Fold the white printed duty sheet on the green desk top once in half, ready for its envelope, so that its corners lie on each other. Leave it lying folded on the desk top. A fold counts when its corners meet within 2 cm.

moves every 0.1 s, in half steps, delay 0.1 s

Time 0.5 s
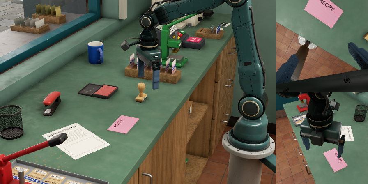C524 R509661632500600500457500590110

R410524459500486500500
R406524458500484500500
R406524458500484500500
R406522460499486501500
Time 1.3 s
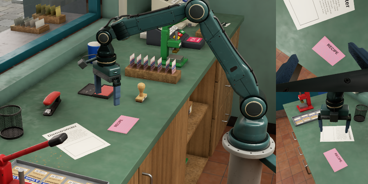C524 R470671615501600500439501579110

R417522464501486501500
R438516472499490501500
R461510484
R483504493
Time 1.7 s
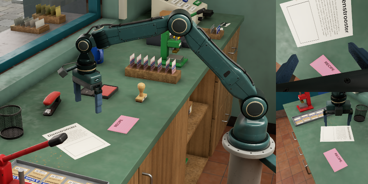C524 R457674609500600500433501574110

hold
hold
R497504497
R484532488
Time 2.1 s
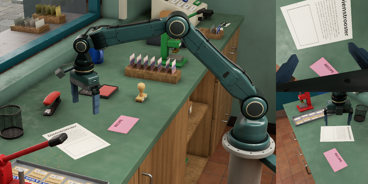C524 R456674608500600500433500575110

R470564476
R466580471
R468582473
R473582479
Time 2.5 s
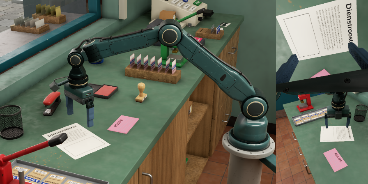C524 R450689603500600500433501575110

R480580483
R489558491
R497536497
R500518500
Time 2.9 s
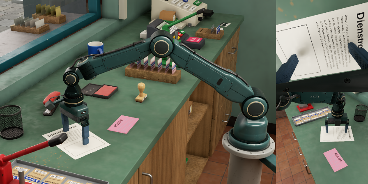C524 R447701601500600500433500575110

R500512500
R500506500
R500504500
hold
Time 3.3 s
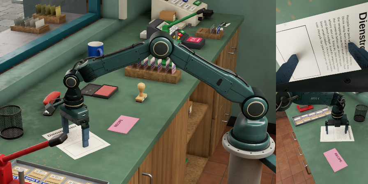C524 R447702601500600500433500575110

hold
R501506501500502500490
R501506501500502500490
R500506500500500500490
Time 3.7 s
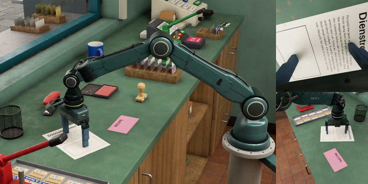C524 R447702601500600500434500575107

R500504500500500500490
R500504500501500499490
R500502500500500500490
hold
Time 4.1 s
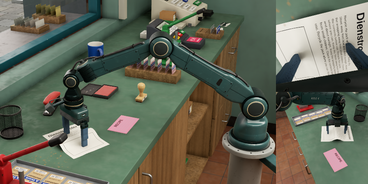C524 R447702601500600500434500575100

R501502501500500500500
R501502501501500499490
R501502499500500500490
R501502499500500500490
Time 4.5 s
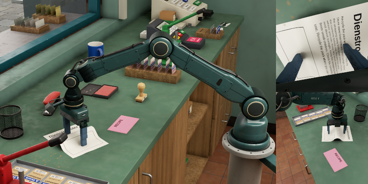C524 R447702601500600500434500575090

hold
R500502500500500500490
R500502500500500500490
R500502500500500500490
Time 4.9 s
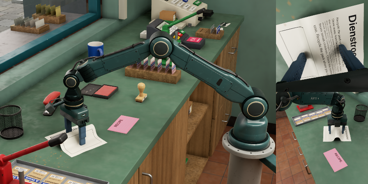C524 R447702601500600500434500575070

R500502500500500500490
R500502500500500500492
hold
hold
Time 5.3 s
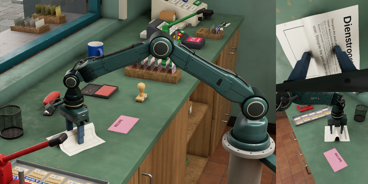C524 R447702601500600500434500575054

hold
hold
hold
hold
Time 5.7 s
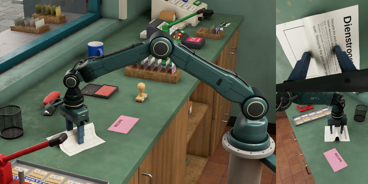C524 R447702601500600500434500575054

hold
hold
hold
hold
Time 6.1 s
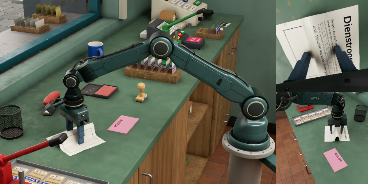C524 R447702601500600500434500575054

hold
hold
hold
hold
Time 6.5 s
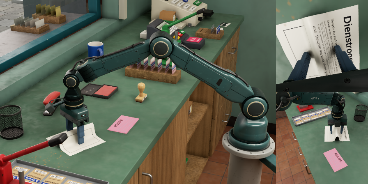C524 R447702601500600500434500575054

hold
hold
hold
hold
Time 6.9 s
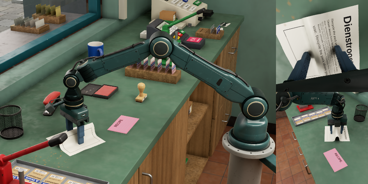C524 R447702601500600500434500575054

hold
hold
hold
hold
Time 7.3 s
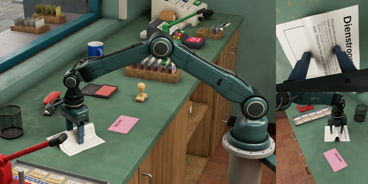C524 R447702601500600500434500575054

hold
hold
hold
hold
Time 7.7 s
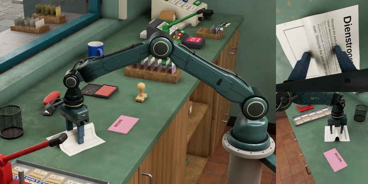C524 R447702601500600500434500575054

hold
hold
hold
hold
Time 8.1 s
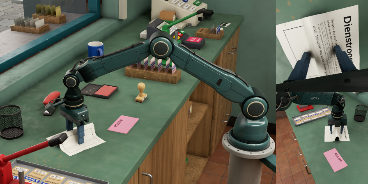C524 R447702601500600500434500575054

hold
hold
hold
hold
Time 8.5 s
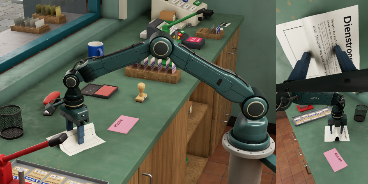C524 R447702601500600500434500575054

hold
hold
hold
hold
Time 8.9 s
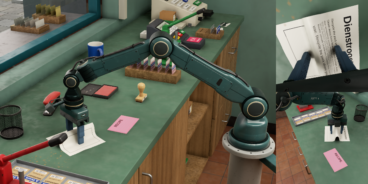C524 R447702601500600500434500575054

R500502500500500500490
R500496500500500500490
R500488500500500500490
R500480500500500500490
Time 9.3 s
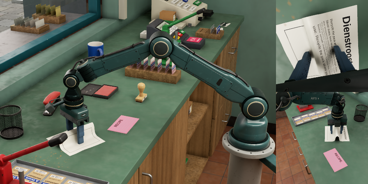C524 R447701601500600500434500575044

R500478500500500500490
R500480500500500500490
R500480500500500500490
R500480500500500500490
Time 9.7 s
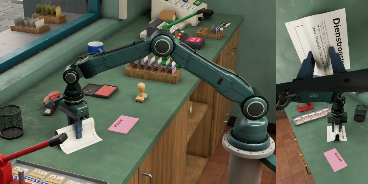C524 R447697601500600500434500575024

R500478500500500500490
R500480500500500500490
R499478501500500500493
R495472507505500503494
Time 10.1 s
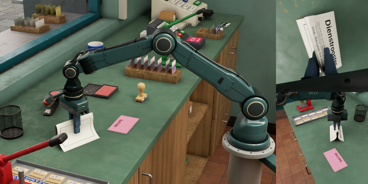C524 R447694601500600500434500575005

R489466512509500508500
R483466517517500517500
R479472524523500520500
R485482519519500515500
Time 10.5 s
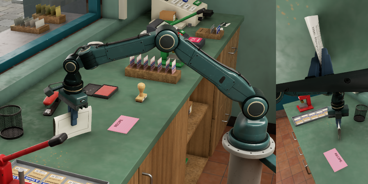C524 R445687604492599508434489575002

hold
hold
hold
hold
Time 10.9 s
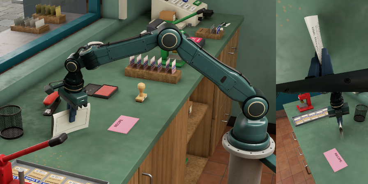C524 R443686606487598514435481574002

hold
R488500513512500511500
R477502526523500520500
R476512527530500524500
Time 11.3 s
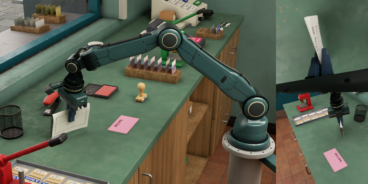C524 R442686607483597519436474573002

R483524520531500526500
R495538507528500526500
R505544493523500520500
R514546482513500512500
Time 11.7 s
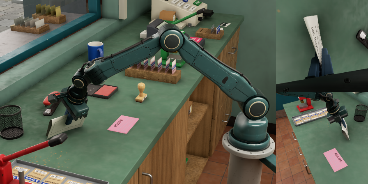C524 R439691610467587537443450565002

R520538477507500505540
R520516480501500501540
R517498483499500499540
R521478476492500494540
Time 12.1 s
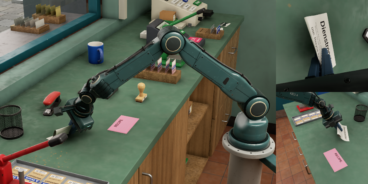C524 R443697606464584541445446563007

R530468465485500486537
R538464461477500480500
R543466467472500474500
R543474486469500474500
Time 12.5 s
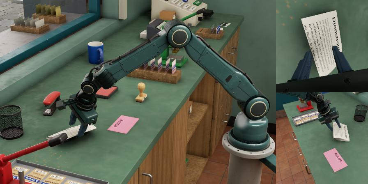C524 R449691600473591531440459568044

R544482504469500474500
R541490519470500476500
R535496525473500476500
R528502526476500479500
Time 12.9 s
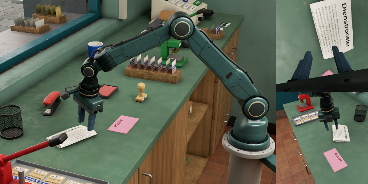C524 R458688601489599511435485574044

R520506522481500482500
R510504515488500489500
hold
hold
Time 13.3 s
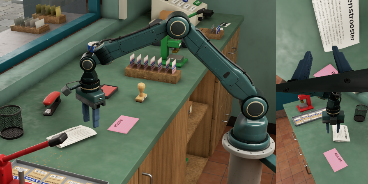C524 R461688605500600500434500575044

hold
hold
hold
R499502499
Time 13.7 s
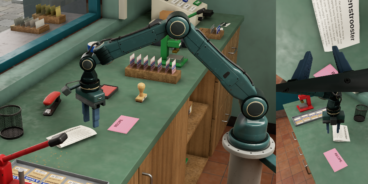C524 R461688605500600500434500575044

hold
hold
hold
R500510503500500500460
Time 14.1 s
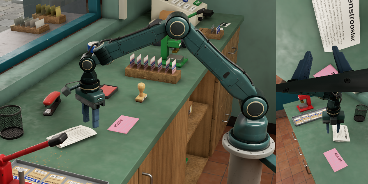C524 R461688604500600500434500575044

R500524506500500500460
R498536507500500500460
R497540508
R497544505
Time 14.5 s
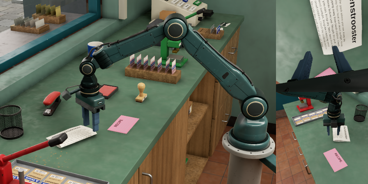C524 R461693605500600500434500575039

R498544504500500500472
R499536501
R500528500
R500516500
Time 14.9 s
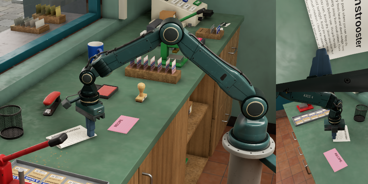C524 R460702606500600500434500575000

R500506500
R500490500
R496472496
R480460480
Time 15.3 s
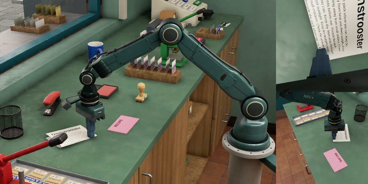C524 R460701606500600500434500575000

R460464461
R436476440
R422490430
R426504438
